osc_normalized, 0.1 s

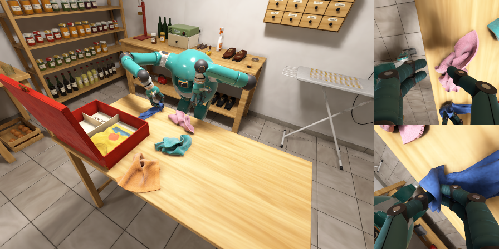R 458 -6 45, -30 24 -92, 72 -58 -39, 5, tips 0 -11 144, 12 10 145, -12 11 145. L 443 273 140, -1 -1 -100, 99 -17 -1, 35, tips 0 27 145, 12 -25 147, -12 -26 147. Base. Camera 1271 660 714, -68 -37 -63, -51 86 5

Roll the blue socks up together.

[0.007, -0.003, 0.003, 0.016, 0.025, 0.012, 1.00, 0.000, 0.000, 0.000, 0.000, 0.000, 0.000, 0.000, 0.000, 0.000, 0.000, 0.000, 0.000, 0.000, 0.000, 0.000, 0.45, 0.000, 0.000, 0.000, 0.000, 0.000, 0.000, 0.000, 0.000, 0.000, 0.000, 0.000, 0.000]
